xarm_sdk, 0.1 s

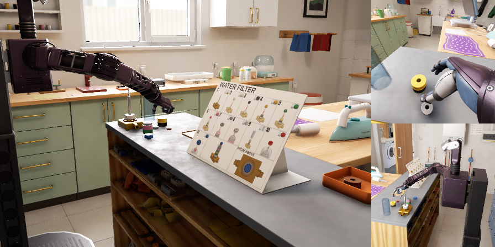R 578 -194 83, 9 57 -81, 99 -17 -1, 61, tips 12 3 105, 20 76 105, 5 76 105, -9 34 56, -18 32 50. Base. Camera -122 -1652 419, 48 84 -24, 87 -50 -1
arm.set_servo_cartesian([577.7, -194.2, 82.7, -179.6, -35.6, 79.9])
arm.set_gripper_position(642)
arm.move_thumb(12.3, 2.6, 104.8)
arm.move_index(20.0, 76.0, 105.2)
arm.move_middle(5.2, 76.1, 104.9)
arm.move_ring(-8.5, 33.7, 55.7)
arm.move_little(-18.0, 32.3, 49.8)
base.move(0.0, 0.0, 0.0)

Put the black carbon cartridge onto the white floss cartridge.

arm.set_servo_cartesian([595.0, -189.6, 63.9, -179.7, -35.4, 79.8])
arm.set_gripper_position(641)
arm.move_index(20.0, 75.8, 105.2)
arm.move_middle(5.2, 75.6, 104.9)
arm.move_ring(-8.8, 33.8, 55.0)
arm.move_little(-17.8, 32.2, 49.8)
base.move(0.0, -0.1, 0.0)
